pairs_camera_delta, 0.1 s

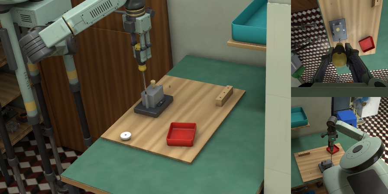R -16 -151 1691, 11 85 52, 74 27 -61, 31. Base. Camera 1008, -11 -85 -52

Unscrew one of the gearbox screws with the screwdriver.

position x=+0 y=+4 z=+2 rotation rx=-3.3 ry=-26.2 rz=-16.2 grip=-31 | base forward=+0 left=+0 turn_left=+0.0
